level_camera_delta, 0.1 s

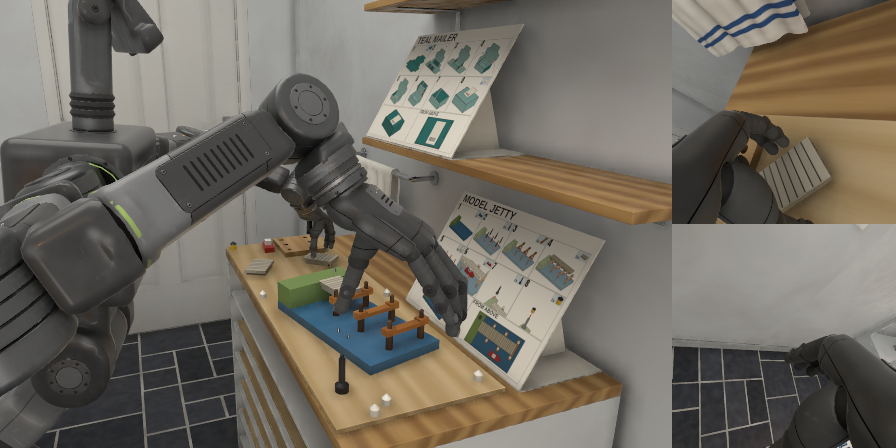R 63 242 518, 0 100 0, 97 0 -25, 96, tips 15 -12 123, 21 106 124, 4 106 125, -13 107 122, -28 104 102. L -42 486 1446, -1 100 0, -44 0 -90, 76, tips 15 -1 125, 24 -92 125, 7 -92 125, -10 -40 66, -22 -39 59. Base. Camera 1295, 0 27 96, 100 0 0

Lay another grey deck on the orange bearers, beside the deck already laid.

R500500500 L497507522500496499500t500500500i500500500m500499500r500500500l500500500 B500500500
